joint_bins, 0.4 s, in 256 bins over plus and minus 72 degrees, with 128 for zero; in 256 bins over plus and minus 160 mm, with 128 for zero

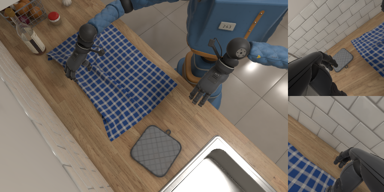R joints -24 52 49 100 43 -75 25, 324 -707 105, 2 0 -100, 70 -72 1, 63, tips 16 7 124, 27 86 125, 6 87 124, -16 87 121. L joints 92 -3 -83 92 58 -76 59, 433 -175 221, 1 0 -100, -79 62 0, 72, tips 17 -3 123, 28 -91 125, 6 -93 124, -16 -90 121. Torso joints 449. Camera 784 -379 990, -38 -2 -92, -6 100 0

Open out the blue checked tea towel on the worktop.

126 125 147 106 136 132 115 205 128 123 128 128 133 128 128 133 128 128 133 128 121 116 115 122 125 147 118 154 128 124 128 128 133 128 128 133 128 128 133 128 128
